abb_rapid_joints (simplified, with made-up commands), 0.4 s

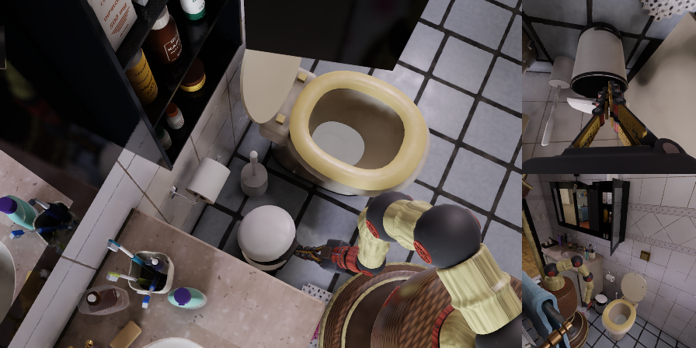R joints 19 78 68 47 -36 -54 -12, 450 -3 275, 63 29 -72, -42 91 -1, 0. Torso joints 120. Camera 397 268 2135, 16 -20 -97, -78 -63 0
MoveAbsJ [18.7,78.4,67.8,46.8,-35.8,-54.4,-11.6], v10, fine, tool0;
g_MoveTo 0.0;
Set_torso [119.9];

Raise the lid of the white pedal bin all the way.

MoveAbsJ [15.8,65.2,69.8,55.3,-34.5,-53.0,-8.9], v300, fine, tool0;
g_MoveTo 0.9;
